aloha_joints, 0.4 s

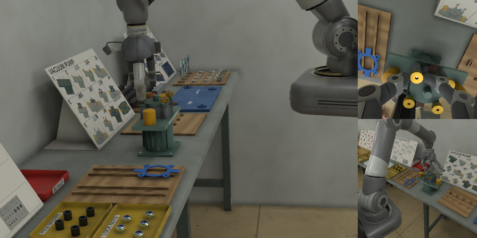R joints -28 29 -9 95 -13 66 64, 591 204 188, 0 0 -100, 42 -91 0, 26, tips 0 -26 176, 30 122 160, 0 23 178, -30 122 160. Torso joints 724. Base. Camera -160 1557 541, 41 -87 -27, -91 -41 -6
[-0.487, 0.502, -0.158, 1.663, -0.221, 1.151, 1.115, 0.17, 0.000, -0.026, 0.176, 0.030, 0.122, 0.160, 0.000, 0.023, 0.178, -0.030, 0.122, 0.160, 0.724, 0.000, 0.000, 0.000]

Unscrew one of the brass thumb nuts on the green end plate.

[-0.636, 0.523, -0.354, 1.666, -0.114, 1.164, 1.889, 0.17, 0.000, -0.026, 0.175, 0.030, 0.126, 0.156, 0.000, 0.023, 0.178, -0.030, 0.126, 0.156, 0.724, 0.000, 0.000, 0.000]
